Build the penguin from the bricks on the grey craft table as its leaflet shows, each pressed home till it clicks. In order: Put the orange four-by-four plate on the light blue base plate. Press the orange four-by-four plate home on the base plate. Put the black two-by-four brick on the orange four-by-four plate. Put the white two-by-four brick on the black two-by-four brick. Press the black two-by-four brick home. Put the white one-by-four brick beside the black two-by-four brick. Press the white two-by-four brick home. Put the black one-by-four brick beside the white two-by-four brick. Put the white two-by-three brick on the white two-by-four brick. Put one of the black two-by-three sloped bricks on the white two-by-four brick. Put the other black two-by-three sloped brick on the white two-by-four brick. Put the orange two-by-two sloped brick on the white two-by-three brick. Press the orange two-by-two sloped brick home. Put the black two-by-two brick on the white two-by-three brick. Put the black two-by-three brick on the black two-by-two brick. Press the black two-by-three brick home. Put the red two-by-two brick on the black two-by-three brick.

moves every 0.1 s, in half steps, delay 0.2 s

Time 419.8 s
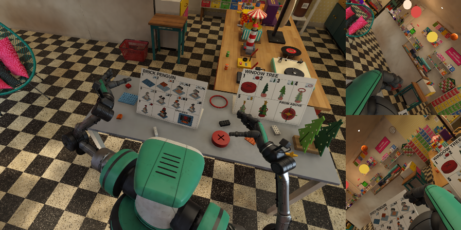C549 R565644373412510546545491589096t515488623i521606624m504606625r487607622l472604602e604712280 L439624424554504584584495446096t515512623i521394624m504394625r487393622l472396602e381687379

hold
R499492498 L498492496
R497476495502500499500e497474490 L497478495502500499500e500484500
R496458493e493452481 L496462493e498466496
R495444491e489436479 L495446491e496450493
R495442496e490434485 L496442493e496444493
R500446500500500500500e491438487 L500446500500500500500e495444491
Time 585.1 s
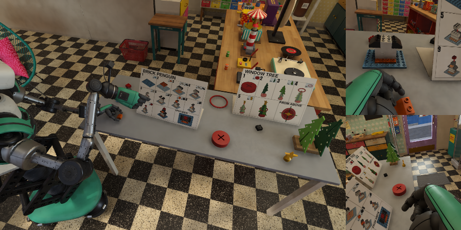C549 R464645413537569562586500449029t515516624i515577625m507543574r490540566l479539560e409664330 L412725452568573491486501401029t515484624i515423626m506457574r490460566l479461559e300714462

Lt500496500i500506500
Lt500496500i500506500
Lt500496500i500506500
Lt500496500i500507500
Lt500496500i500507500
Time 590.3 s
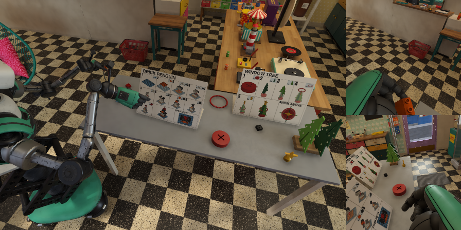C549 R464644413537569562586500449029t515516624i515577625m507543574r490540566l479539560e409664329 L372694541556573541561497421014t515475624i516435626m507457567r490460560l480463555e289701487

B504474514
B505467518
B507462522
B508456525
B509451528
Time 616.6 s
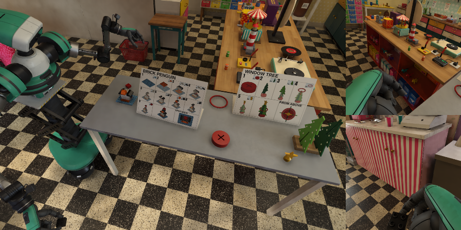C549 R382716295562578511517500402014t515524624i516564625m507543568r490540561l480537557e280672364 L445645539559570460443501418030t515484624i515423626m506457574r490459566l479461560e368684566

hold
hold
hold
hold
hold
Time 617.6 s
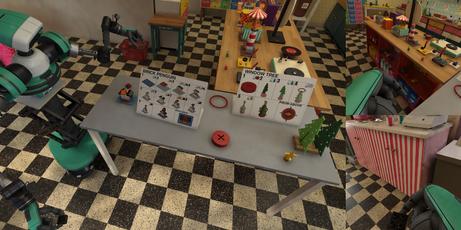C549 R384715300562578512519500402014t515524624i516564625m507543568r490540561l480537557e276669364 L445645538559570460443501418030t515484624i515423626m506457574r490459566l479461560e368684566

R519486605500486500500
R519486610503484501500
R519484610503482501500
R519484610502482499500
R519484610500482500500
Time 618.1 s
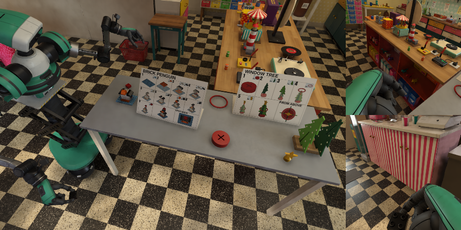C549 R388712327560578519530500405014t515524624i516564625m507543568r490540561l480537557e270663363 L445645538559570460443501418030t515484624i515423626m506457574r490459566l479461560e368684566

R518486608501480502500
R520484607503480501500
R520486607502478499500
R519484610500478500500
R518484608500478500500
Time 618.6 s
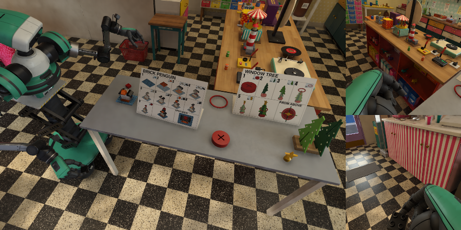C549 R393708356556578529545500411014t515524624i516564625m507543568r490540561l480537557e270663363 L445645538559570460443501418030t515484624i515423626m506457574r490459566l479461560e368684566

R520484607502478499500
R520486607503478501500
R521486609501478502500
R521486609500478500500
R521484609500478500500
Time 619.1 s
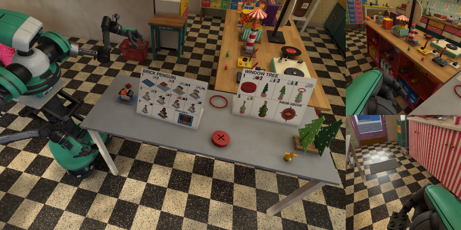C549 R399703387548578540563501423014t515524624i516564625m507543568r490540561l480537557e277672364 L445645538559570460443501418030t515484624i515423626m506457574r490459566l479461560e368684566

R520484607502478499500
R520486607502478499500
R518486608501478502500
R519484610501478502500
R521484609500480500500
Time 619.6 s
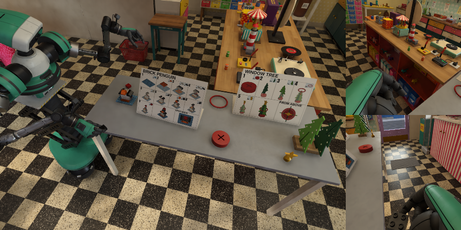C549 R403700413540578548576501435014t515524624i516564625m507543568r490540561l480537557e291682369 L445645538559570460443501418030t515484624i515423626m506457574r490459566l479461560e368684566

R521486609500480500500
R520486607500480500500
R518486608500480500500
R519484610502482499500
R519484610502484499500
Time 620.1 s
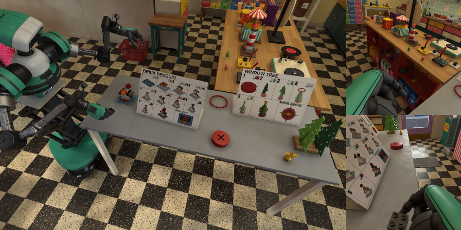C549 R408696442530578555587501450014t515524624i516564625m507543568r490540561l480537557e309688379 L445645538559570460443501418030t515484624i515423626m506457574r490459566l479461560e368684566

R521486609500484500500
R521486609500486500500
R519488610500486500500
R518492608500488500500
R515502598500490500500
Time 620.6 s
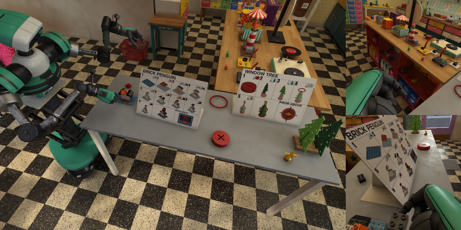C549 R414693471521578559593502463014t515524624i516564625m507543568r490540561l480537557e327688395 L445645538559570460443501418030t515484624i515423626m506457574r490459566l479461560e368684566

R513512581502494499500
R507524553502496499500
R504530525
R502522508
hold
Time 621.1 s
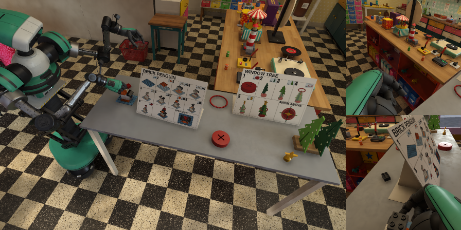C549 R417697492517578560595502470014t515524624i516564625m507543568r490540561l480537557e334689406 L445645538559570460443501418030t515484624i515423626m506457574r490459566l479461560e368684566

hold
hold
R502510517498502501500
R505522531
R503528528e509494513
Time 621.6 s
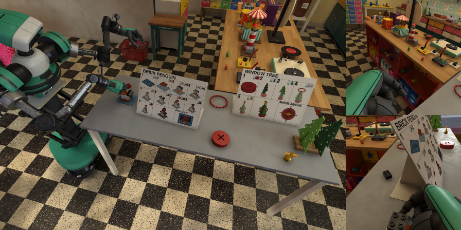C549 R417698493517578560595502470014t515524624i516564625m507543568r490540561l480537557e335689408 L445645538559570460443501418030t515484624i515423626m506457574r490459566l479461560e368684566

R501528511e504494498
R500518500500502500500
hold
hold
hold
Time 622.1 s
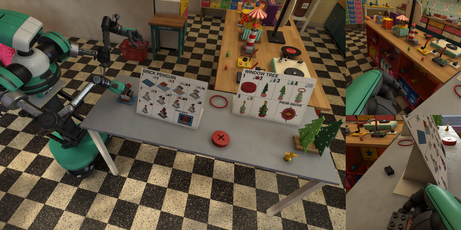C549 R418704497518579559595502469014t515524624i516564625m507543568r490540561l480537557e336689409 L445645538559570460443501418030t515484624i515423626m506457574r490459566l479461560e368684566

hold
R497500499500498500500
hold
R499502498
R500504500
R500506500
R500508500
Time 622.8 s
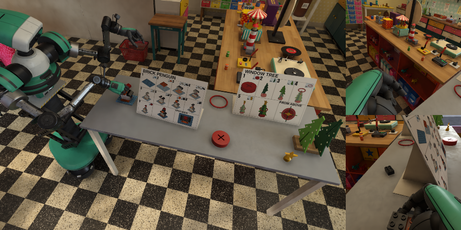C549 R418705496517579560595502470014t515524624i516564625m507543568r490540561l480537557e335689409 L445645538559570460443501418030t515484624i515423626m506457574r490459566l479461560e368684566

R500510500
R500512500
R500516500
R500520500498500501500
R500524500
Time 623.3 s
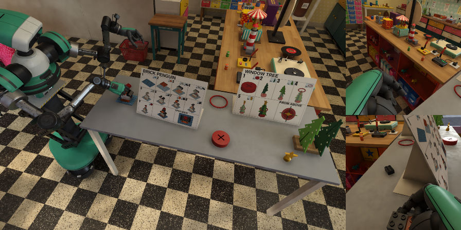C549 R418705496518578560595502470015t516524624i517564625m507543568r490540561l480537557e335690409 L444644538559570460443501418030t515484624i515423626m506457574r490459566l479461560e368684566

hold
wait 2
R500516500499500503500
R500512500499498503500
R500514500
R500520500
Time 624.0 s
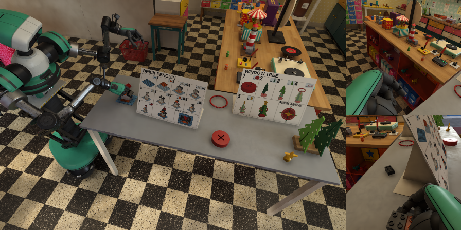C549 R418706496518578560595501470015t517524624i517564625m507543568r490540561l480537557e335690408 L444644538559570460443501418030t515484624i515423626m506457574r490459566l479461560e368684566

R500524500
R500526500
R500528500499500503500
hold
hold
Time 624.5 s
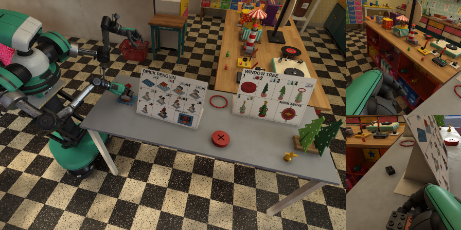C549 R418706496518577561596501471015t518524624i517564625m507543568r490540561l480537557e334690408 L444644538559570460443501418030t515484624i515423626m506457574r490459566l479461560e368684566

hold
R498518501496500502500t500518495i502483494l500500501
R498512501498500501500t499500500i500499500l500500501
R499508503t500499500i500501500l501500500
R499502503t500498500i500501500l501500500
R496494502t500498500i500501500
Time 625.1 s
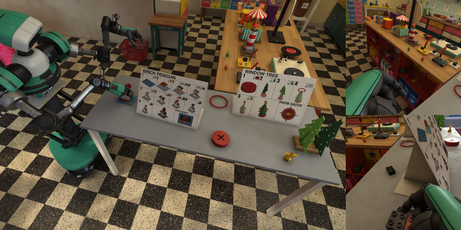C549 R418706496518577561596501472017t519523624i517565625m507543568r490540561l480537557e334691407 L445645538559570460443501418030t515484624i515423626m506457574r490459566l479461560e368684566

Rt500498500i500502500
R496496502t498493500i499509500m500500502r500500502l500501501
R498496501t498495500i499510500m500500504r500500503
R498490501t497497500i498507500m500500505r500501503
R500482500i499503500r500500502l500501501
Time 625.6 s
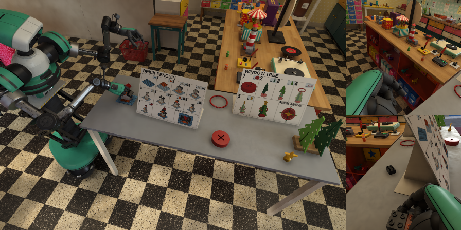C549 R417706497517577561596501471025t518517624i517572626m507543569r490540562l480537557e334690407 L445644538559570460443501418030t515484624i515423626m506457574r490459566l479461560e368684566

R500472500i499501500m499500502r500500502
R498468501r500500502
R495472503497500506500l500501501
R489480506494498514500
R481488510491498521500e522470511
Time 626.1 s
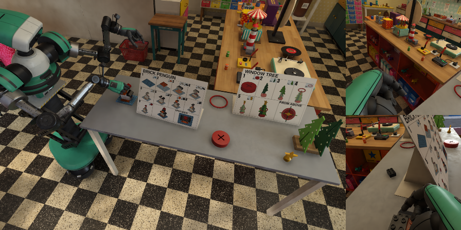C549 R417700497517578561596501471029t515516624i515577626m506543574r490540566l479538559e336687408 L445644538559570460443501418030t515484624i515423626m506457574r490459566l479461560e368684566

R476494510489498522500e523460509
R476496510490498519500e519466510
R481496507492500515500e513478511
hold
R498500501
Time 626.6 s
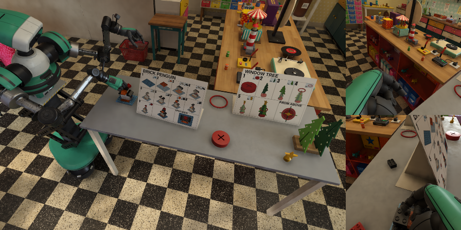C549 R411698499503584554595515472029t515516624i515577626m506543574r490540566l479539559e341679411 L445644538559570460443501418030t515484624i515423626m506457574r490459566l479461560e368684566

hold
hold
R496502502
R495506503
R496512502
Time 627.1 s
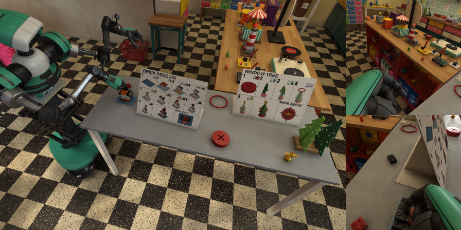C549 R410698499501585553594517472029t515516624i515577626m506543574r490540566l479539559e341679411 L445645538559570460443501418030t515484624i515423626m506457574r490459566l479461560e368684566

R500514500
R500516500
R498518501500498500500
R498524501i499502500
R498528501
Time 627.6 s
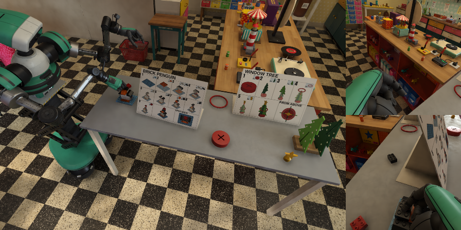C549 R410700499502584554595515472029t515516624i516576625m506543574r490540566l479539559e341680410 L444644538559570460443501418030t515484624i515423626m506457574r490459566l479461560e368684566

R499530503500500504500
R497526504i498504501
R497516504i498505501
R497504504i497506501
R497486504i497506501
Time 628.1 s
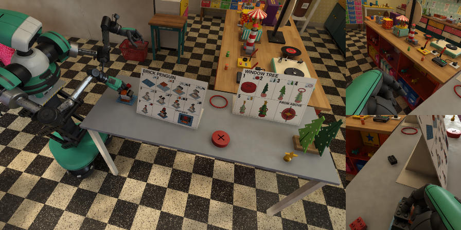C549 R410701499504584554595514472028t515516624i516575625m506543574r490540566l479539559e340681410 L444644538559570460443501418030t515484624i515423626m506457574r490459566l479461560e368684566

R498470501
R500470500i499502500
Ri501498500
Ri501497500
hold
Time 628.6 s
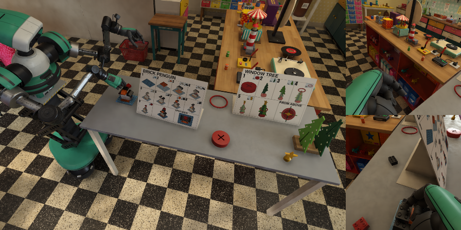C549 R410696500501584554595516472031t515516624i514580626m506543574r490540566l479539559e342678411 L445644538559570460443501418030t515484624i515423626m506457574r490459566l479461560e368684566

R500502500
R498510501
R497520499
R499522498500502500500
R499520498
R500518500
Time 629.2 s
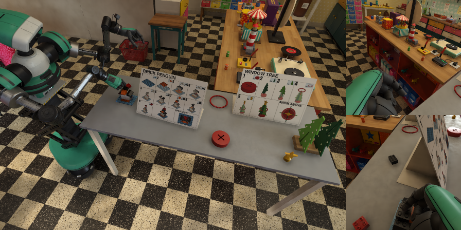C549 R410699499501584554595517472030t515516624i515578626m506543574r490540566l479539559e341679410 L445645538559570460443501418030t515484624i515423626m506457574r490459566l479461560e368684566

R498522501
R498528501
R498534501i499501500
R498534501
R496530502i498503500
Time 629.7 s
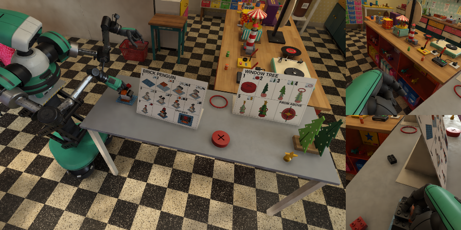C549 R410700499504584554595514471028t515516624i516575625m506543574r490540566l479539559e340680410 L444644538559570460443501418030t515484624i515423626m506457574r490459566l479461560e368684566

R496518505i497504500
R496502505i497505501
R497482504i496504501
R500468500e509488509
R500470500i499500500
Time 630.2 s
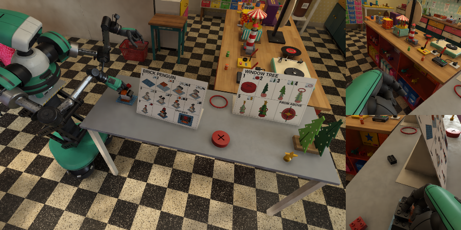C549 R410700499503584554595515472029t515516624i515577625m506543574r490540566l479539559e341679410 L445645538559570460443501418030t515484624i515423626m506457574r490459566l479461560e368684566

Ri501498500
R498496501
hold
hold
hold
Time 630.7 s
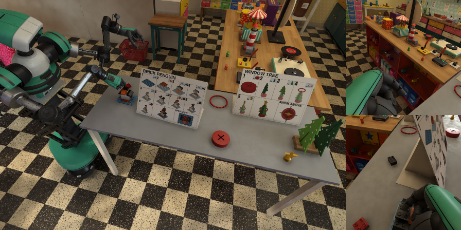C549 R410696499501584554594517472030t515516624i515578626m506543574r490540566l479539559e342678411 L445645538559570460443501418030t515484624i515423626m506457574r490459566l479461560e368684566

R500514500
R502528499
R502530499498500501500
R502524499
R500524500
R498532501i500501500
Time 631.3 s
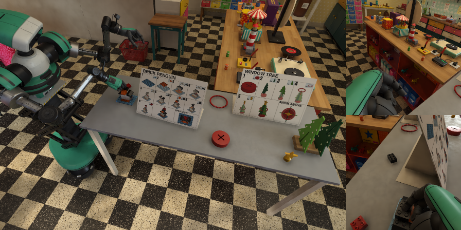C549 R410700499502585553595516472029t515516624i515576625m506543574r490540566l479539559e341680411 L445644538559570460443501418030t515484624i515423626m506457574r490459566l479461560e368684566

R496538502
R496544502i498503500
R497544504
R496540505i497505501
R496524505499498512500i497507502
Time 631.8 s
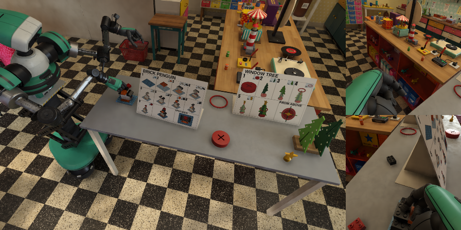C549 R411701499505584554595512471027t515516624i518573624m506543574r490540566l479539559e340681410 L444644538559570460443501418030t515484624i515423626m506457574r490459566l479461560e368684566

R496506505i496507502
R497486504i496507502
R499472503i496506501
R500474500i497504500
Ri500498500
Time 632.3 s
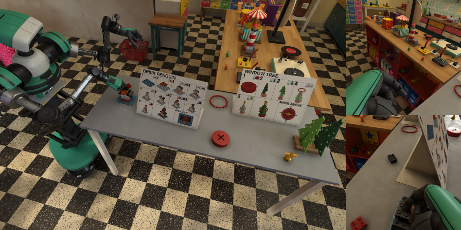C549 R410698499501585553595516472031t515516624i514581626m506543574r490540566l479539559e342679410 L445645538559570460443501418030t515484624i515423626m506457574r490459566l479461560e368684566

Ri502496499
hold
R503500501t500502500i501497500
R510500497503502494500t500504500i501496500
R519502493506502486500t499501500i500499500
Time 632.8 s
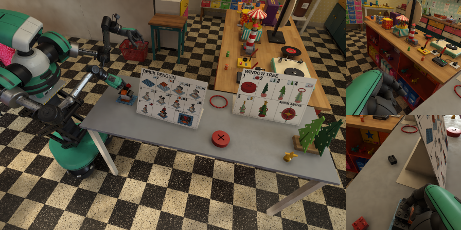C549 R410697499501584554595517472029t515517624i515577625m506543574r490540566l479539559e342678411 L445645538559570460443501418030t515484624i515423626m506457574r490459566l479461560e368684566

R523508488509502479500e483526484
R523514488509502475500t500499500
R516524492509502477500
R511530494507502483500
R505528497
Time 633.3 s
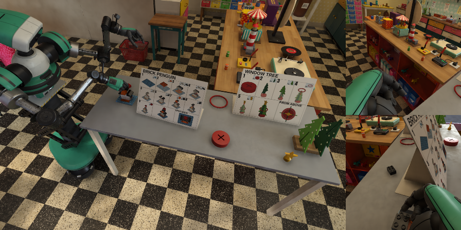C549 R416699497516579559596503471027t515517624i515577625m506543574r490540566l479539559e338683407 L445645538559570460443501418030t515484624i515423626m506457574r490459566l479461560e368684566

R502524499
R500514500
hold
hold
Rt500503500i500497500
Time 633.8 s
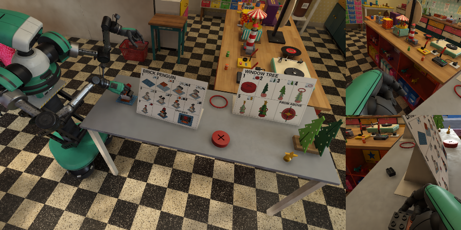C549 R417704497519578560596500471027t515517624i515576625m506543574r490540566l479539559e336686406 L445645538559570460443501418030t515484624i515423626m506457574r490459566l479461560e368684566

Rt500505500i500495500
Rt500505500
Rt500504500i500495500
Rt500504500i500495500
Rt500504500i500495500
Rt500504500i500495500
Rt500501500i500499500
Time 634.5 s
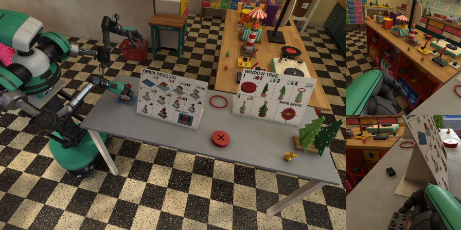C549 R417704497519578560596500471017t515524624i515570625m506543574r490540566l479539559e336686406 L445645538559570460443501418030t515484624i515423626m506457574r490459566l479461560e368684566

Rt501513497i502487497m500500499r500500499l500500499
Rt502525492i503475491m500500497r500500497l500500497
Rt503533487i505468486l501500497
Rm500500497r500500497
Rt503533487i506468486m500500497r500500497l501501497
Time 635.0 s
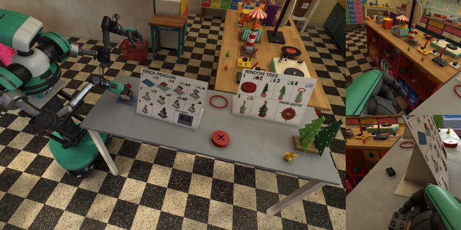C549 R417704497519578560596500471013t515527624i515567625m506543571r490540564l479539557e336686406 L445645538559570460443501418030t515484624i515423626m506457574r490459566l479461560e368684566

Rm500500497
Rm500500497r500500497l500500498
Rm500500497l501498500
hold
hold
hold
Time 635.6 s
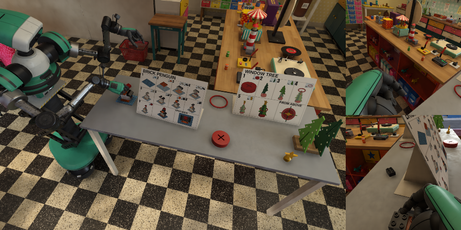C549 R417704497519578560596500471013t515527624i515567625m506543566r491540559l480538554e336686406 L445645538559570460443501418030t515484624i515423626m506457574r490459566l479461560e368684566

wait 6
R502498499
hold
R502498499503500501500
R500500500
R499502498500500500500
R500504500
hold
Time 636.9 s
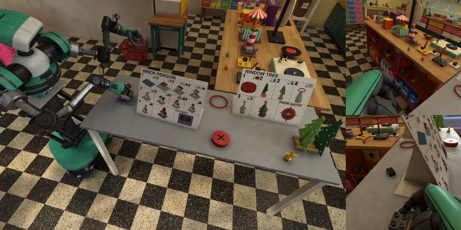C549 R417704497518577561596500471013t515527624i515567625m506543566r491540559l480538554e336686406 L445645538559570460443501418030t515484624i515423626m506457574r490459566l479461560e368684566

R502502499
R500502500
hold
R498506501
R498510501
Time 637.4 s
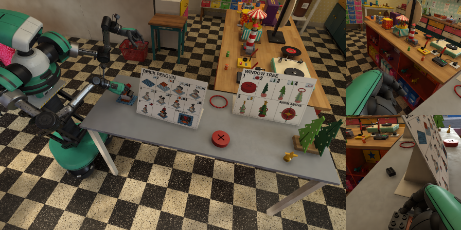C549 R417704497519577561596500471013t515527624i515567625m506543566r491540559l480538554e336686406 L445645538559570460443501418030t515484624i515423626m506457574r490459566l479461560e368684566

R500514500
R500518500
R500522500
R498522501
hold
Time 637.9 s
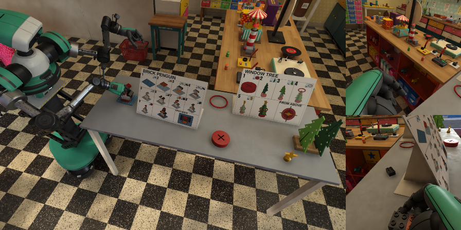C549 R417706497519577561596499471013t517527624i516567625m506543566r491540559l480538554e335687406 L444644538559570460443501418030t515484624i515423626m506457574r490459566l479461560e368684566

hold
R500514500498500501500t501525492i503475491l499500500 L512518498500504500500t500503500i500497500
R500510500500500500500t500509498i501491498l499500500 L521536493500506500500t500508500i500491500
R500506500t500499500i500501500l501500500 L531556490501510502500t500514500i500486500
R500504500t500499500l501500500 L539566489501514502500t500517500i500484500
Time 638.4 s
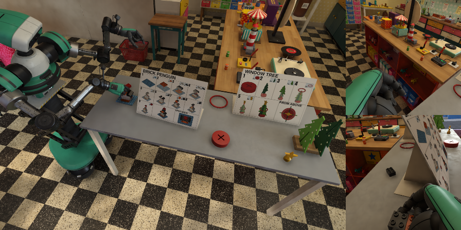C549 R417706496520576561596498471013t517527624i515568625m506543566r491540559l479538554e335687405 L446648537558570459441501419034t515487624i515419626m506457574r490459566l479461560e367686567

R500502500t500499500i500501500 L544578486500516500500t500513500i500488500
Rt499498500i500502500 L546584485500516500500
R500496500t499494500i500506500m500500501r500500501l500500501 L548588484500516500500
R500494500t499489500i500509500m500500505r500500503l500500502 L548588484500516500500e479524502
R500488500t499493500i500506500m500500506r500500504l500501504 L548588484500518500500
